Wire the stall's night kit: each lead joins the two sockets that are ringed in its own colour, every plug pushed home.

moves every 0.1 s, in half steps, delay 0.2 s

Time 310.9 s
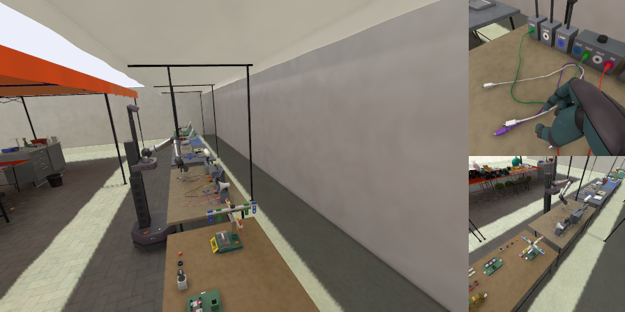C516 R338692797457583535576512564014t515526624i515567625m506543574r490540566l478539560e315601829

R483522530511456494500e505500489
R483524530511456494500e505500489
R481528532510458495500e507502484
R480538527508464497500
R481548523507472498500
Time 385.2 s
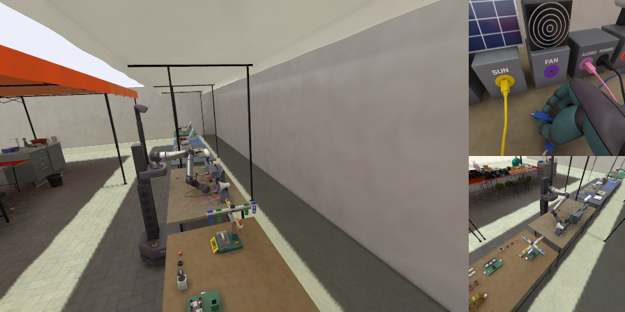C516 R420716709519580557595500468001t516535622i517558623m507543572r490540564l479539558e373629758

Rt501504500i501496500m500500497
Ri501496499m500500497r500500497l500500498
Rt501508499i501492498m500500497l500500498
R499492499t501508498m500500497r500501497l500500498
R497478497m500500497l500501498
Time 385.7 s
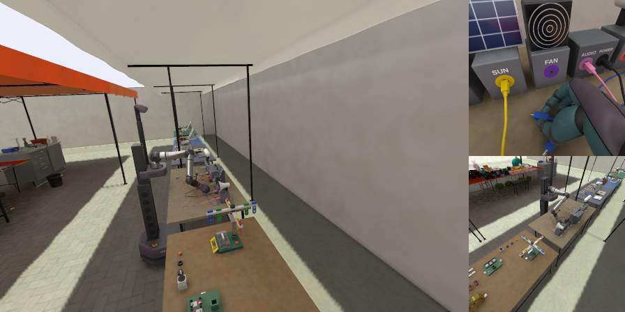C516 R420716709519580557595500468001t516535623i517559624m507543568r490540560l479540554e373629758

R497456494t501509497i501490497m500500497
R494434492m500501498r499501499
R492420509499504501500r499501499l500501499e488444533
R491416538496510504500e474434572
R491426577495516509500e455430612
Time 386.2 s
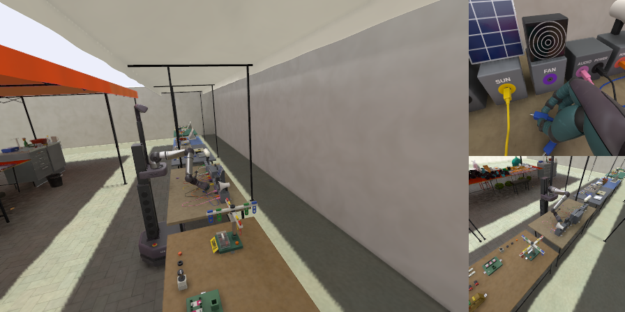C516 R419709708519580557595500468000t516536623i516558625m507544564r490541557l479541552e373625758

R490442606495520511500t501511497i501489496m500501499r500502499e437430631
R489460622495524514500t501514496i502486495e419434641
R490468628496526513500t502517494i503483493
R487472631495528511500t502519492i503481492
R485476629496528510500t502512496i502488496
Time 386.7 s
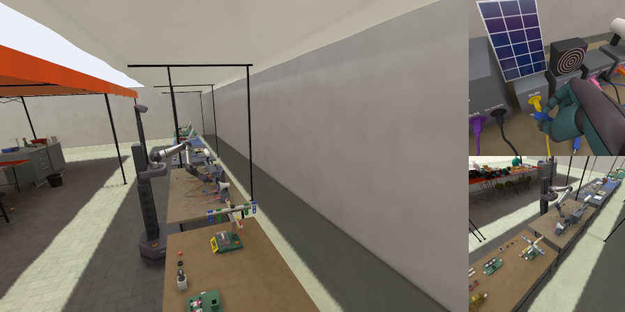C516 R418696726521583551589505455001t515536624i516558625m507545563r490543556l478542551e363610780

R481478631496530510500t502509497i502490497
R480482629497534509500
R474482630497538506500t501509497
R473486628497542503500i501489496
R468490627497544500500t501512496i502486495
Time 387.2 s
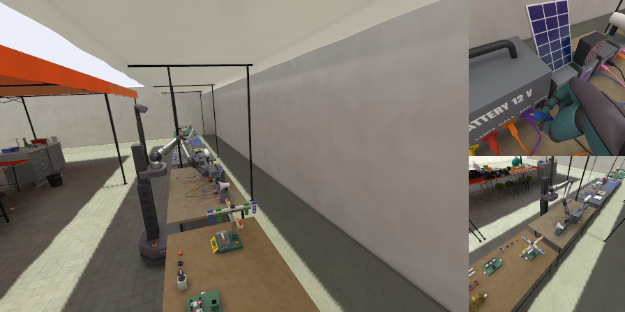C516 R415691754525586544576510436001t516536623i516559625m507545562r490543556l478542551e338596803

R466492624497544497500t501510496i502488495
R464496623496544496500t501509497i502489496
R458498623497542494500
R453504623497540494500i501491497e466476495
R448510622497534494500e464504518
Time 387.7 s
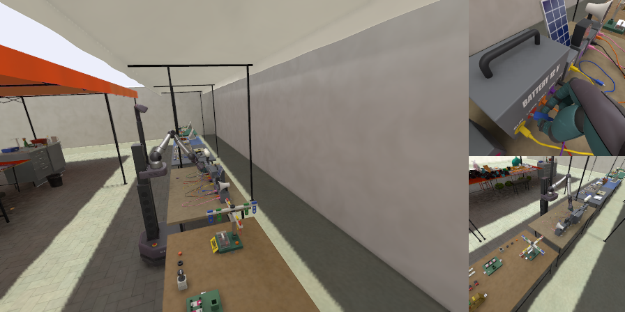C516 R408690781539587532552508415001t515536623i516558624m507545562r490543556l478542551e317580806

R446520619497530494500e471520528
R443526616497526492500e477530530
R443530613498520490500
R441534612497516489500e483546536
R445536608498512487500e483552539
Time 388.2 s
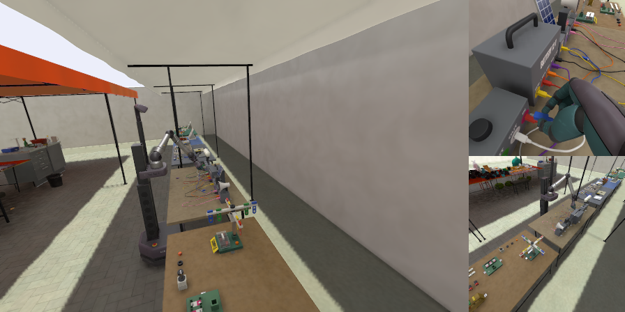C516 R398693807549585520531504405001t515536623i516558625m507545562r490543556l478542551e310579808

R449538603497510489500
R469540589498508490500e504560531
R494540568500506494500e525560523
R517536543501504496500
R529528525
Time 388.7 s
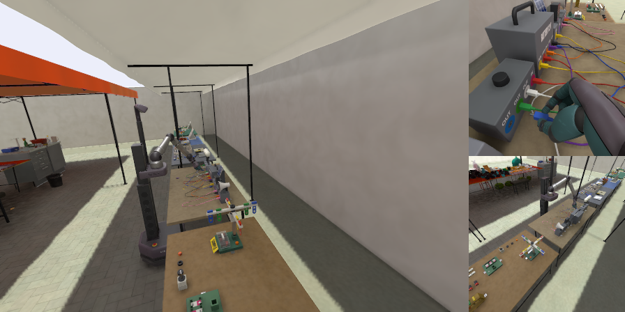C516 R388701829558581514523500403001t515536623i516558625m507545562r490543556l478542551e306590816

R524518512
hold
hold
hold
hold
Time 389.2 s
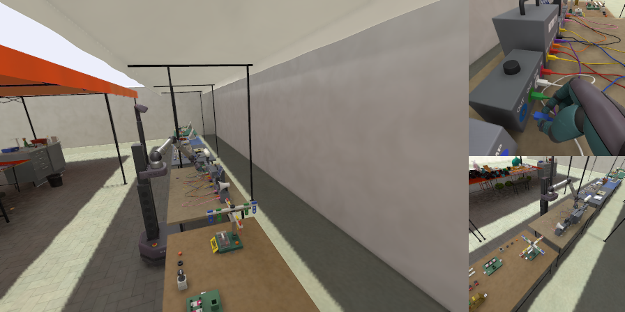C516 R392706834559580513522500402001t515536623i516558625m507545562r490543556l478542551e312598818

hold
hold
R500498497
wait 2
R507496498500502500500
R513496501500504500500
R514496502
R513498504
R510498501
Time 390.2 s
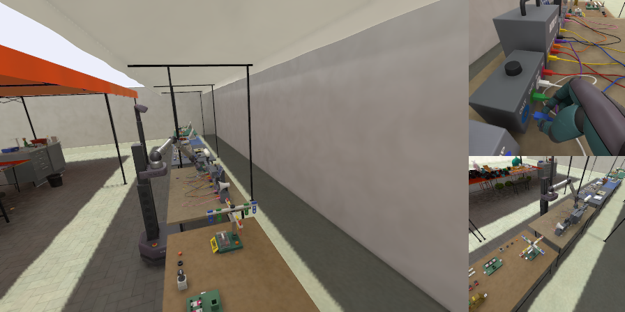C516 R394706834559580513521500402001t515536623i516558625m507545562r490543556l478542551e313599818

R510498501
R509496503
R509496503
R510496504t503511497i502489496
R510498504t503514495i502486494
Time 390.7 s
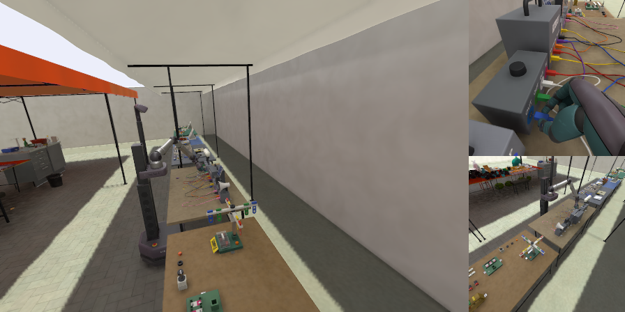C516 R396706835559580512520500402001t515536623i516558625m507545562r490543556l478542551e315600817

R509498503t504517494i503483493
Rt504519493i504481492
Rt504521491i504478490
Rt505523490i504476488
Ri502475488
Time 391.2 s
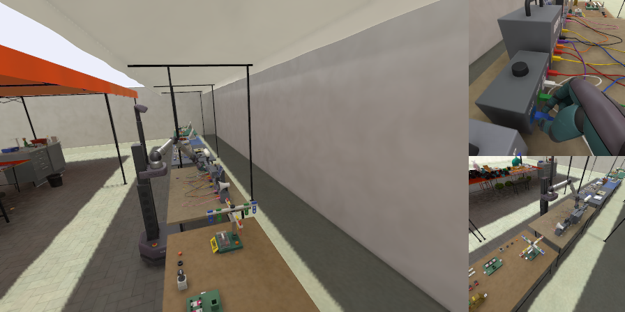C516 R397706836559580512520500402000t515537623i518558625m507545562r490543556l478542551e315600817

hold
Rt506524489i505475488
R506500503t506525488i505474487
R510500504
R511500505
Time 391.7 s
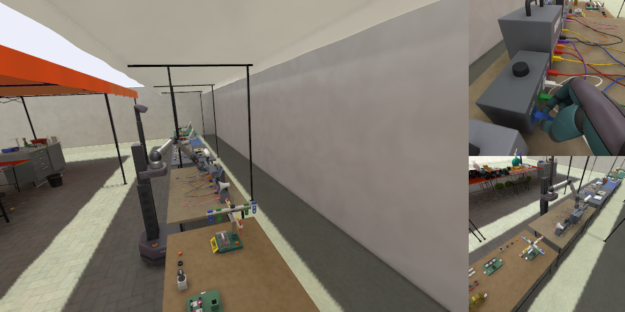C516 R397706836559580512520500402000t514537623i516558624m507545562r490543556l478542551e316600817

R513498507
R514498508
R514498508
R514498508
Rt507523490
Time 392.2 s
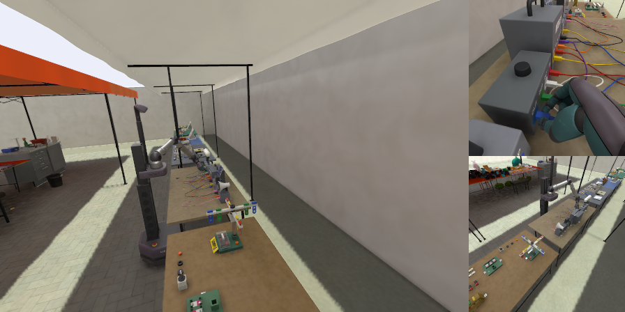C516 R398706836559580511520500402000t514539622i516559624m507545562r490543556l478542551e317601817

hold
Rt505524489
hold
hold
R507500501
R500500494
R495500490
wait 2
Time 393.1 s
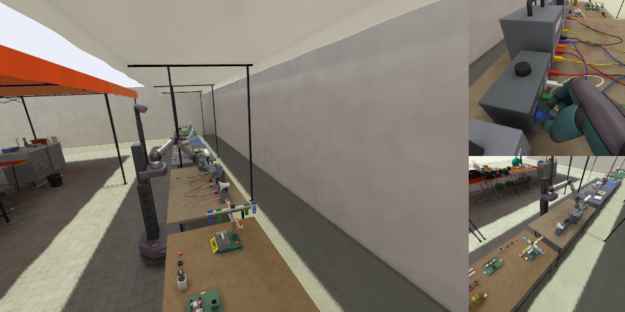C516 R398706836559580512520500402000t513539622i516559625m507545562r490543556l478542551e317601817

hold
Rt504524490i504475489
Rt502512496i502488496
Rt500500499i500501500
Rt500499500i500502500
hold
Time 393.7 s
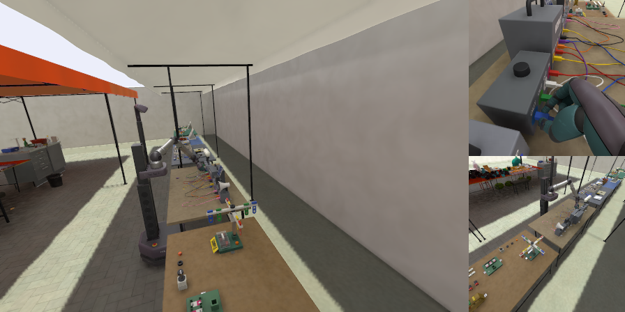C516 R398706836559580512520500402000t514537623i517558625m507545562r490543556l478542551e316600817

hold
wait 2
Re520498491
Rt501502499e535494483
Rt500502499e550492476
R497494497e549490474
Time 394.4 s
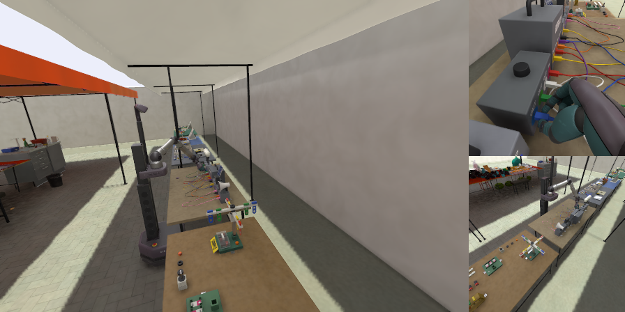C516 R398706836559580512520500402003t514535623i517560625m507545562r490543556l478542551e317600817

R490482496t500502499i500499500e536480473
R483468489t500503499
R474450472500496500500
R473440453497490500500t500499500m500500501r500499501l500500501
R483440421494480500500t500496501i499501500m500499505r500498503l500498504
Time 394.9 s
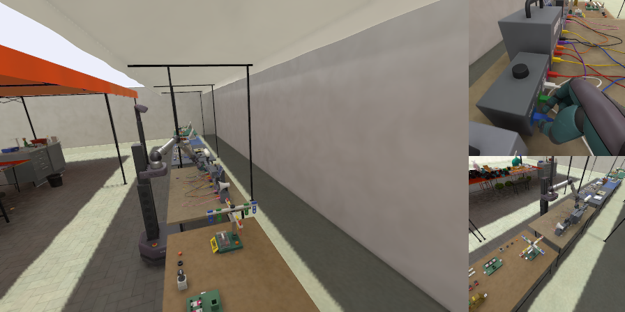C516 R397704835559580512520500402002t514535623i517560625m507545562r490543556l478542551e325596811

R497448393494472500500t501495502i499502501m500499504r500496504l500499503
R506456371493466502500i499503501m499500505r500498506l501498505
R509460365493464502500m499500503l500500503e475426454
R509466363493466502500m500498505r500500503l500500503e475440460
R510472361494470500500t500499500m500498504r500500502l500500502e479454467
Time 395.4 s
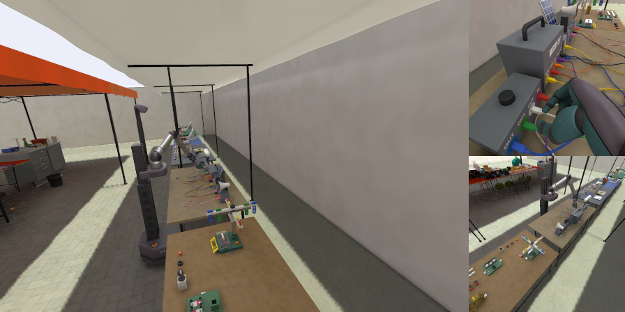C516 R395693819557580518535497406006t515532624i516562626m507544567r490540560l478540555e320579803

R511480360496476502500m500499504r500500502e493468469
R514488360499480501500r500500502l501500501e512476467
R514496360500486503500m500501502r500500502l501500501e537482458
R514504360502490504500
R516510361502492504500
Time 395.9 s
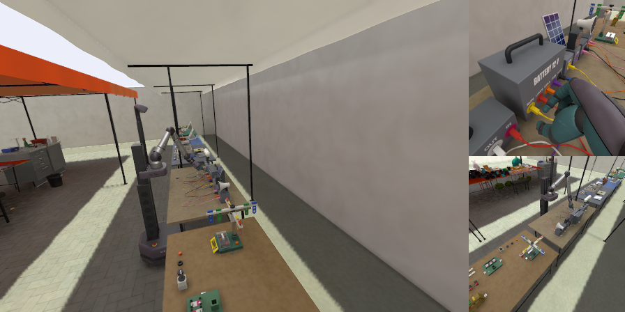C516 R397687790551582527554494416007t515531624i516563626m506543573r490540565l478540558e318569795

R519516364504492504500l500499501
R520520365503492503500
R521522366503492503500
R523524368503492503500
R526528368503492503500
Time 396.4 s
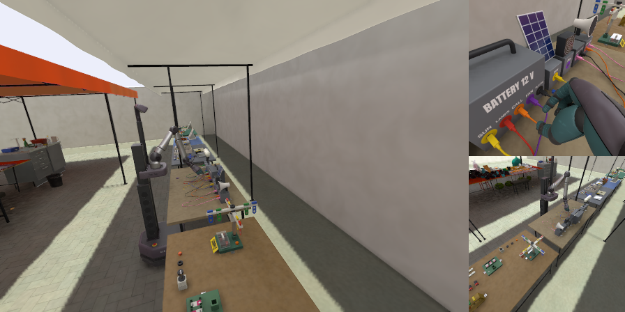C516 R402689761547583531559497420007t515531624i516563626m506543574r490540566l479539560e334566778

R529530368501492501500
R527530369501492501500
R525528378
R522526392501494501500e535530407
R519522413
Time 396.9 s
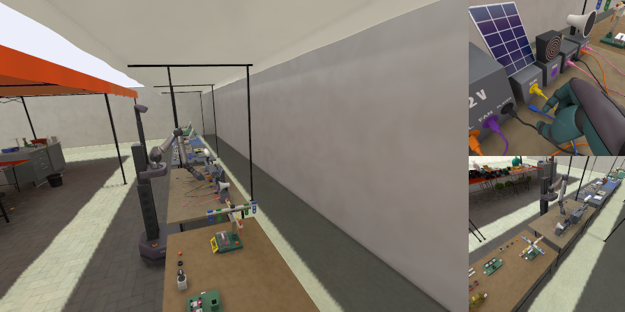C516 R408696733544583535564499423007t515531624i516563626m506543574r490540566l479539560e351571753

R512520435500496500500
R507526463
R502536483
R503546497
R500550503
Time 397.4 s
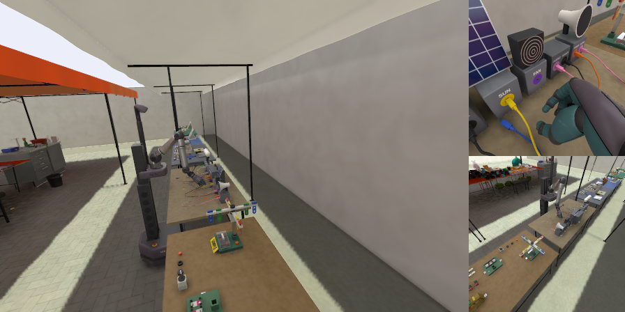C516 R412701715542583537566500425007t515531624i516563626m506543574r490540566l479539560e357576737

R499550510
R498544520
R494530533
R491516544
R489508544
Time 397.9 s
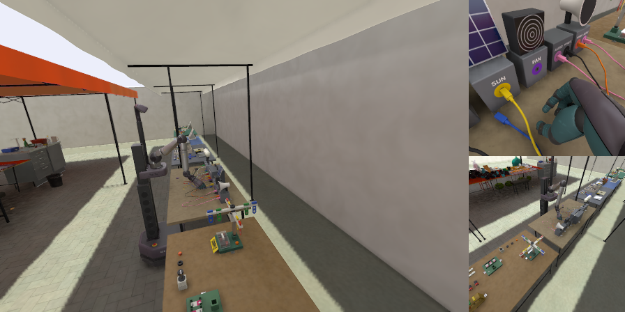C516 R412711716542583537567500425007t515531624i516563626m506543574r490540566l479539560e363586737

R490508537
R492512523
R496514510
hold
hold
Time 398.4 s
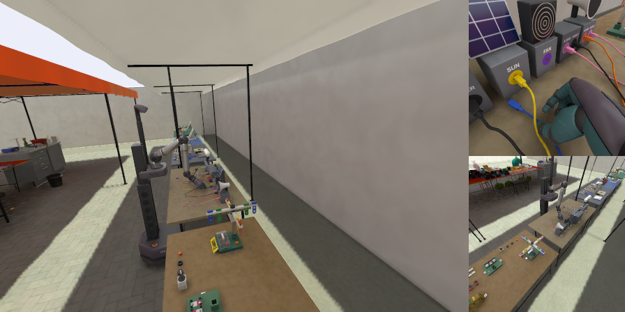C516 R410714724542583537566500425007t515531624i516563626m506543574r490540566l479539560e364588743

hold
Rt500500501
hold
R499500501
hold
Rt500499500
R499500501
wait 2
Rt500506500i500494500
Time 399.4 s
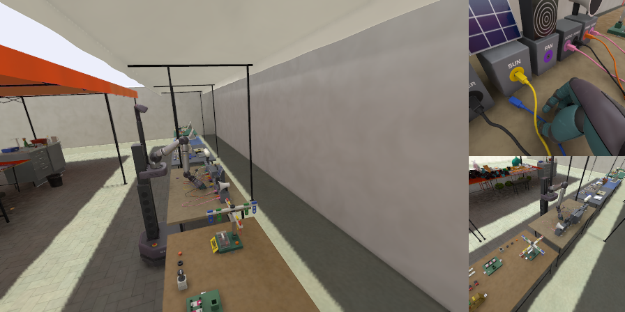C516 R410716725542583537566500425007t515532625i516563626m506543574r490540566l479539560e365590744

hold
Rt500506500i501494500
Rt500506500i501494500
Rt500506500i501494500
Rt499506500i501493499
Rt499507499i501493498
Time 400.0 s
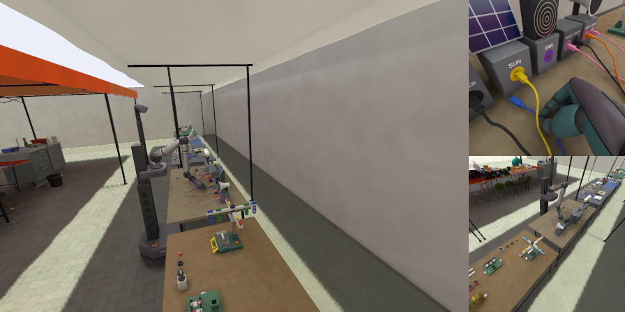C516 R410716725542583537567500425000t516538625i516555626m506543574r490540566l479539560e365590744

Rt499507499
R497500497t500510496i501492497l500500499
R495500487500496500500t501518492i503483493m500500497r500500497l501500498
R489500476500490500500t502530487i505472486l501500497
R483498459500484500500t503532486i506470484m500500497r500500497
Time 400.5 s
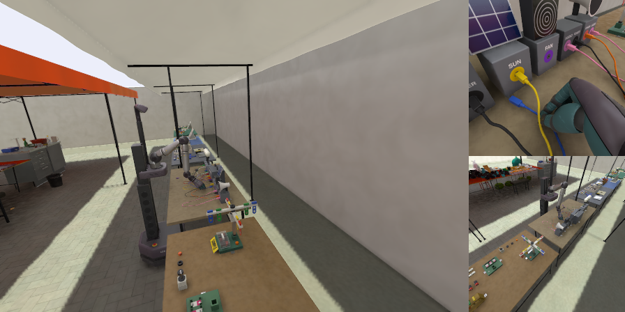C516 R410716725542583537567500425000t516542625i517552626m506543574r490540566l478539559e365590744

R477498446500480500500m500500497r500500497l501501497e501504441
R474498437500478500500i506470484m500500497r500500497e498504432
R474498434500476500500m500500497r500500497l501500498
R473498436500476500500m500500497r500500497l500500498
R473498436500476500500m500500497l500500498
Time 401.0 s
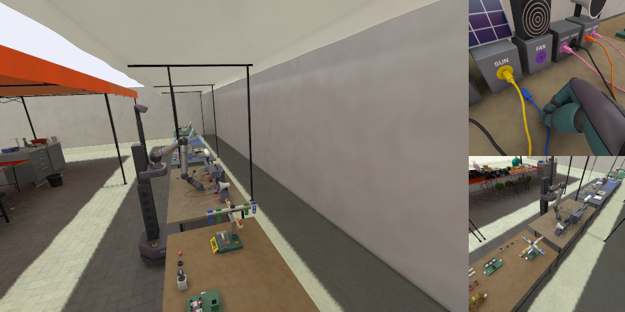C516 R407716715537583542576500434000t514543625i517551625m506544569r490540561l479540555e365590734

R473496439500476500500t505531485m500500497r500501497l500500498
R476496441500478500500m500500497l500501498
R479496453500482500500m500501498
R483498465500486500500m500501498r499501499l500501499
Rm500501499r499502499l500501499
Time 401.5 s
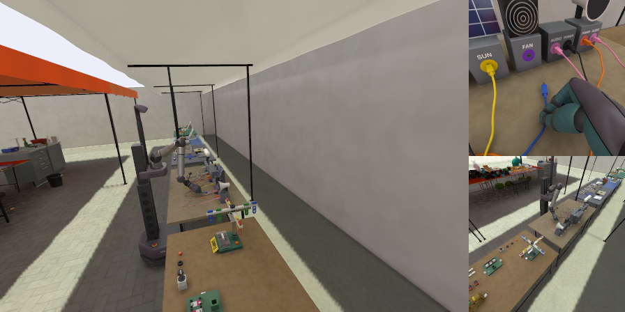C516 R401715702529583547586500448000t513543625i517551625m507544564r490540557l479540552e363591719

hold
R499500499
Rr500501499l500501500
hold
hold
hold
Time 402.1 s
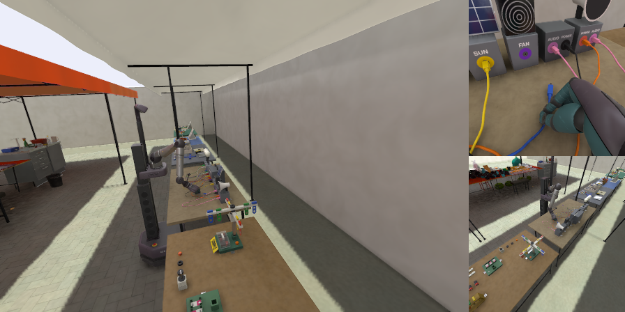C516 R400715699526583549588500453000t513543625i517551625m506545563r490542556l478541551e362592715

hold
hold
hold
hold
R497498500
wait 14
Rt505529487i506472485
Rt504516493i503486494m500499503r500499502l500499501
Rt503495499i500505499m500499506r500498506l501498505
Rt502484500i498515500m500498509r500498509
Rt500484500i495518501m500499508
Rt499487500i497512500m500500506r500500504l500500502
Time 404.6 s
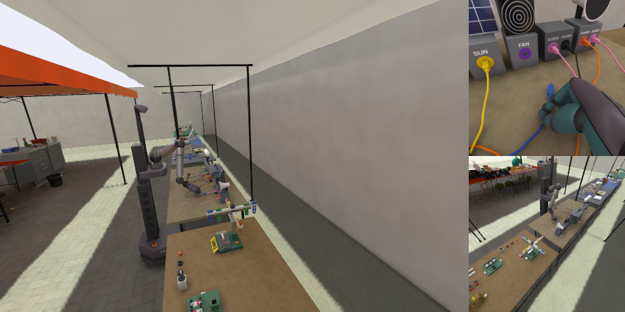C516 R400715699526583549588500452000t515543625i521552626m506544566r490541558l478541552e362592715

Rm500500502r500500502l500500502
Rm500501501
Rl500500502
hold
hold
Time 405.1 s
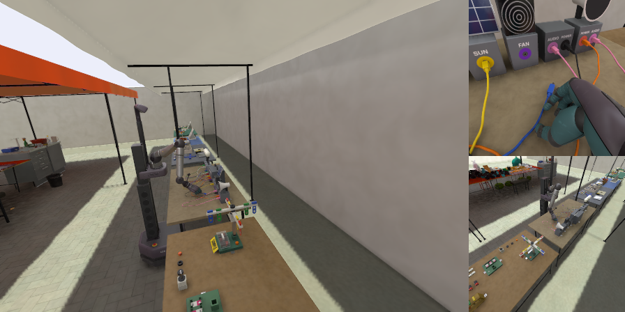C516 R400715699526583549588500452015t515526624i515568625m507544574r490540566l478540558e362592715

Rl501499501
R499494501
R500484503
R502474504500502500500
R502468504501510499500
R502470504501520499500
R503480503501532499500
R501490501501542499500
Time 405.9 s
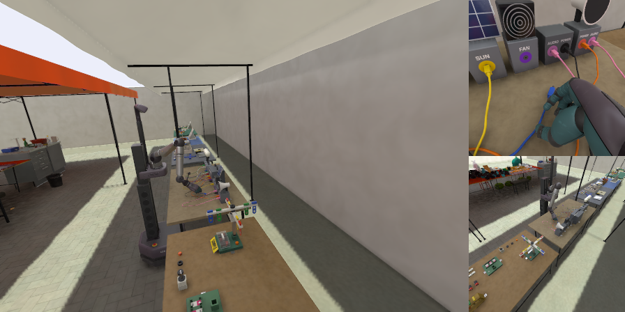C516 R400712699527583548587500451015t515526624i515568625m507544574r490540566l479539559e361589716

R500494500501546499500e508492544
R499496499501548499500
R500496500501548499500
R501498501501550499500
R501498501501550499500
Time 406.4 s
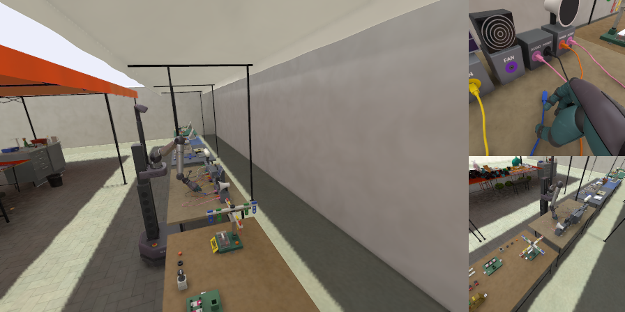C516 R401709699541582540570500428015t515526624i515568625m507544574r490540566l479539559e361585723

R501498501500550500500
R501496501499548499500
R503496503500548497500
R504496501500548497500e503506588
R506496500500550497500
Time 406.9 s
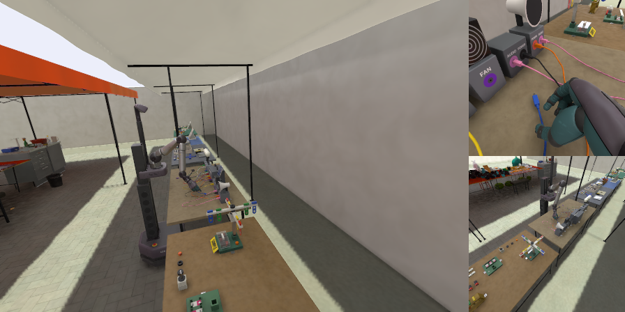C516 R402709699553582523540500408015t515526624i515568625m507544574r490540566l479539559e362585736

R504496501499550499500
R503496500499550499500
R504498501501550499500
R504498501501548499500
R504498501500544497500
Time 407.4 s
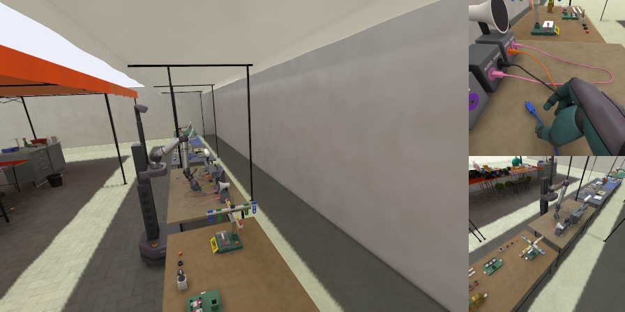C516 R404708698559581502505499400015t515526624i515568625m507544574r490540566l479539559e362587755

R506498503500536497500
R504498501500528497500
R503498500501520499500e492516531
R500498497500512500500
hold
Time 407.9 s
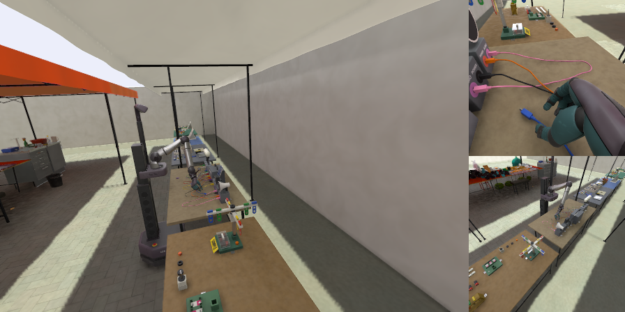C516 R405708698558580485475500403015t515526624i515568625m507544574r490540566l479539559e359594775

hold
hold
R499500499
hold
R503502497500504500500
R508504494500508500500
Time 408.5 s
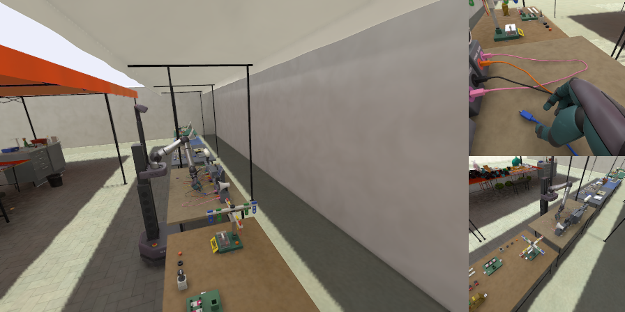C516 R405708698557580482470500405015t515526624i515568625m507544574r490540566l479539559e359595776

R518510490500516500500
R524514487500522500500
R528516485501524499500
R528518485501524499500
R524522487500520500500
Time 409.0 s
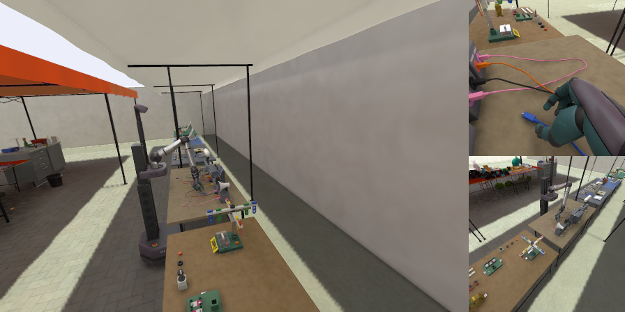C516 R408709696556580477463499407015t515526624i515568625m507544574r490540566l479539559e361594770

R522526488500516500500
R517528491500510500500
R510526493
R505516494
hold
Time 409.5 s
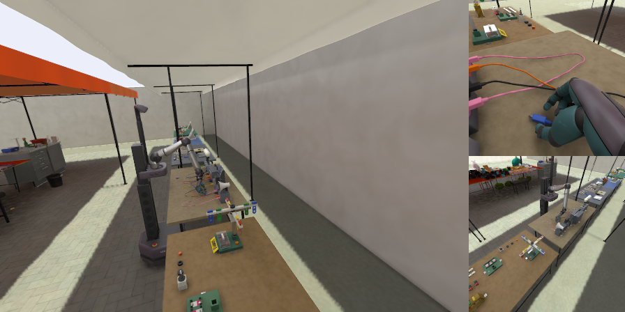C516 R414714694552580470450500413015t515526624i515568625m507544574r490540566l479539559e366597760

hold
hold
Rt500504500i500496500
hold
Rt499504500
Rt499504500i500496500
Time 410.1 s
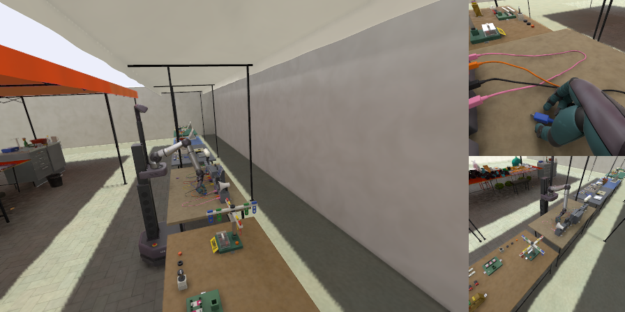C516 R414716693552580469450500414014t516527624i515567625m507544574r490540566l479539559e367599760

Rt499504500
Rt499504500i500496500
R497502500t498505500i500496500
Rt498505500i500496500
Rt498505499i500496500
